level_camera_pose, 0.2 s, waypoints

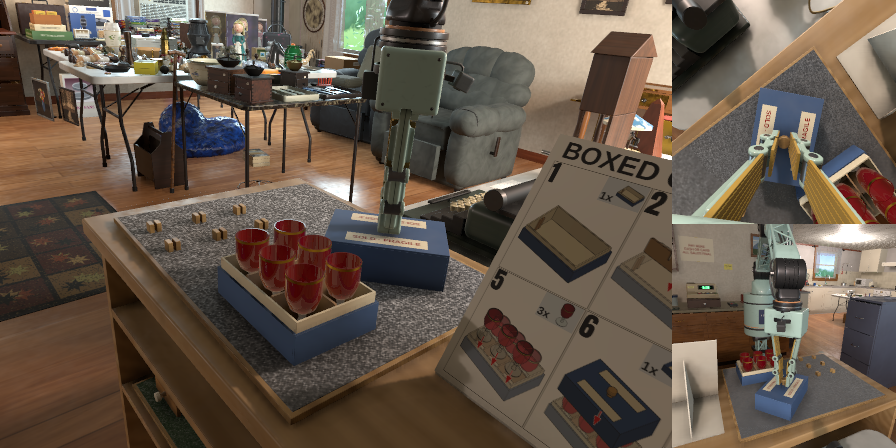R 103 274 676, 0 100 0, -10 0 -99, 20. Base. Camera 1169, 3 40 92, 100 -7 0
R526568419500600500490500401020 B500500500

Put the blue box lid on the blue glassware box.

R526565419500600500490500401013
